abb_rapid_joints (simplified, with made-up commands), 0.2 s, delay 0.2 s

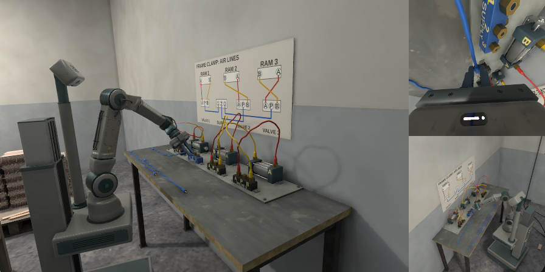R joints -24 10 13 112 -52 60 -38, 513 142 84, 50 -44 -75, 87 31 39, 13. Torso joints 288. Base. Camera 227 -1091 429, 29 94 -20, 95 -30 -4
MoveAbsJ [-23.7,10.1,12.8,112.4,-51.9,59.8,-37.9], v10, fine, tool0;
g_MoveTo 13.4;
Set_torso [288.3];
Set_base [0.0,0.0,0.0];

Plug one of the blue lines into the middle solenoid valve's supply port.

MoveAbsJ [-19.1,3.6,9.4,114.6,-47.0,48.7,-26.3], v150, fine, tool0;
g_MoveTo 0.0;
Set_base [-0.1,0.0,0.0];
